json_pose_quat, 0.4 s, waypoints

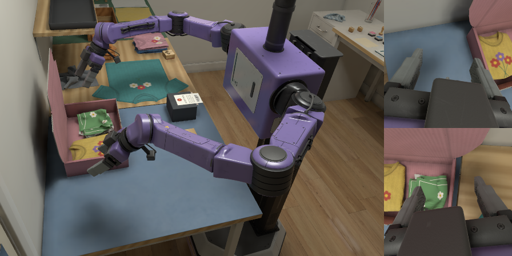R 656 -354 184, 55 13 -83, 24 -97 0, 85. L 640 126 196, 66 -29 -69, -41 -91 0, 82. Base. Camera 632 825 896, -28 -71 -64, -95 31 7
{"right": {"position": [0.656, -0.354, 0.184], "rotation": [0.034, -0.949, -0.114, -0.292], "gripper": 0.085}, "left": {"position": [0.640, 0.126, 0.196], "rotation": [0.080, 0.900, -0.191, 0.383], "gripper": 0.082}, "base": [0.000, 0.000, 0.000]}

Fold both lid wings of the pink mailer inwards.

{"right": {"position": [0.686, -0.377, 0.186], "rotation": [0.061, -0.899, -0.123, -0.416], "gripper": 0.090}, "left": {"position": [0.686, 0.056, 0.192], "rotation": [0.080, 0.876, -0.163, 0.446], "gripper": 0.088}}
